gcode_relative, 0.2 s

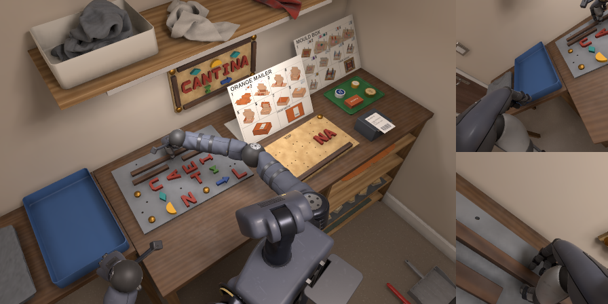R 765 -188 29, 0 0 -100, 96 -26 0, 16, tips 15 25 124, 15 68 125, 7 43 74, -10 40 66, -22 39 60. L 360 300 253, 0 0 -100, -100 0 0, 96, tips 15 12 123, 21 -106 124, 4 -106 125, -13 -107 122, -28 -104 102. Base. Camera -139 368 1246, 45 -46 -76, -74 -67 -3

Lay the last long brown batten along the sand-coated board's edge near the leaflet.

T1 G91 G1 X0.0 Y0.0 Z0.0 A0.0 B0.0 C0.0 S12.0
T1 M100 (thumb) -0.1 5.2 0.0
T1 M100 (index) 0.1 -3.3 0.0
